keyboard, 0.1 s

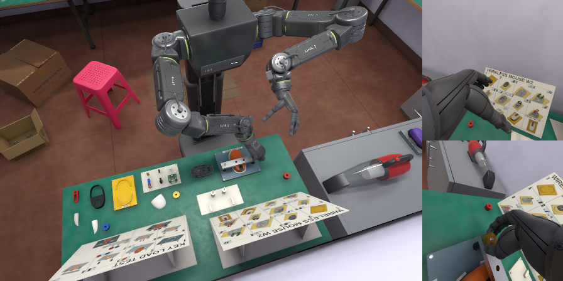R 202 948 474, 0 100 0, 80 0 -60, 20, tips 10 22 104, 20 54 104, 5 57 105, -8 34 49, -18 34 44. L 225 658 438, -42 66 -62, -81 4 59, 81, tips 13 10 103, 18 -89 104, 3 -89 105, -11 -90 102, -24 -88 86. Base. Camera 1028, 0 87 50, 100 0 0

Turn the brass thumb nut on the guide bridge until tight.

R> e4 x15
